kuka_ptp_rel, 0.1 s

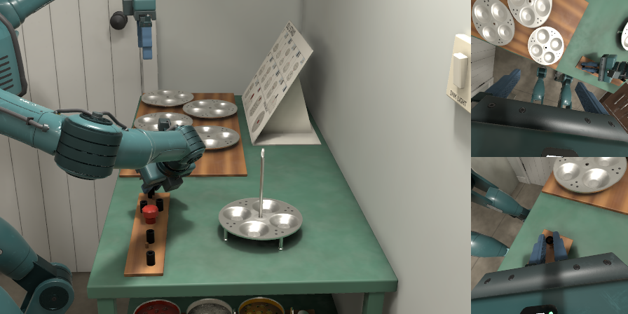R joints 79 42 -102 94 -53 55 -82, 409 -66 36, -28 64 -71, 91 41 1, 15. L joints 114 34 -89 99 -68 101 -112, 424 123 302, 0 0 -100, 0 -100 0, 110. Torso joints 341. Base. Camera 305 -1276 628, 22 89 -40, 97 -23 2

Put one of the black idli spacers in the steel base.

R: GRIP(0.0)
